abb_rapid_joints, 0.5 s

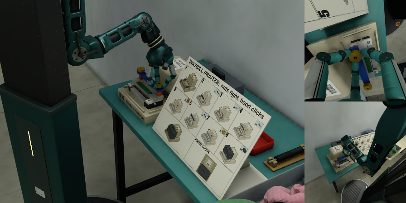R joints 19 -10 113 -31 -79 -128, 324 -145 135, -1 1 -100, -30 95 1, 24, tips 0 -20 152, 19 11 152, -17 10 151. Torso joints 828. Base. Camera -843 -955 994, 68 49 -55, 59 -81 0
MoveAbsJ [19.5,-9.9,113.3,-31.4,-79.0,-127.9], vmax, fine, tool0;
g_MoveTo 24.2;
Set_thumb [0.0,-20.4,151.7];
Set_index [18.8,10.8,151.8];
Set_middle [-16.6,9.6,151.5];
Set_torso [827.5];
Set_base [0.0,0.0,0.0];

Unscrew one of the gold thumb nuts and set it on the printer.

MoveAbsJ [18.0,-8.2,111.9,-35.7,-85.7,-117.5], vmax, fine, tool0;
g_MoveTo 28.7;
Set_thumb [0.0,-22.4,151.9];
Set_index [20.6,12.3,152.0];
Set_middle [-18.2,10.9,151.7];
Set_base [0.1,0.0,0.0];
